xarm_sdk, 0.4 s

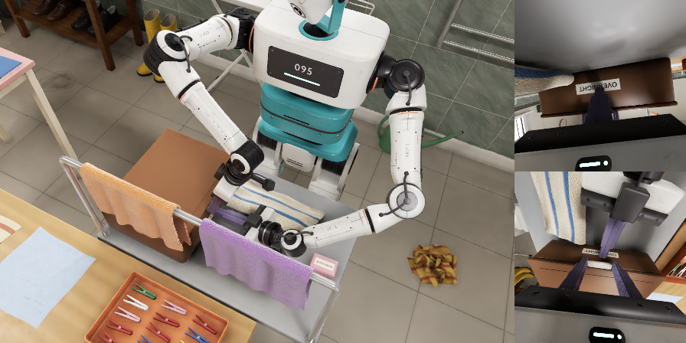R 426 -108 116, 0 -35 -94, 100 0 0, 60. L 433 -109 61, -10 -96 -26, 99 -11 0, 0. Base. Camera 950 232 1066, -56 -24 -79, -44 90 4
right.set_servo_cartesian([425.8, -108.4, 115.6, 179.8, 20.3, 89.6])
right.set_gripper_position(396)
left.set_servo_cartesian([433.1, -108.9, 60.9, 179.1, 74.7, 82.9])
left.set_gripper_position(0)
base.move(0.0, 0.0, 0.0)

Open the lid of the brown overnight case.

right.set_servo_cartesian([426.1, -107.4, 113.6, 179.8, 20.3, 89.7])
right.set_gripper_position(331)
left.set_servo_cartesian([432.9, -115.5, 58.8, 179.2, 74.8, 83.0])
